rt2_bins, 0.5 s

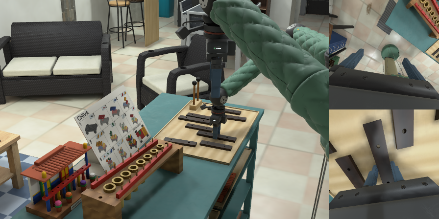R 516 -590 23, 0 -1 -100, -34 -94 1, 35. L 589 316 636, 0 0 -100, 0 -100 0, 110. Base. Camera 644 1303 1003, 6 -91 -41, -100 -7 0

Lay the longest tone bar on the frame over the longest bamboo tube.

0 130 130 157 128 128 128 254 128 128 128 128 128 128 0 128 128 128
